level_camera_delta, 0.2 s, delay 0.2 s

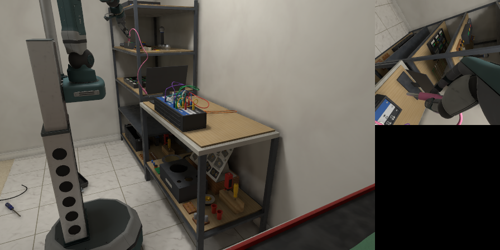R -373 21 1670, 48 87 10, -33 7 94, 2, tips 17 34 124, 18 56 126, 6 45 62. Base. Camera 1339, 0 35 94, 100 0 0

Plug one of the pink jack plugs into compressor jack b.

R500500500500500500498t501521492i502478490m500500500 B500500500
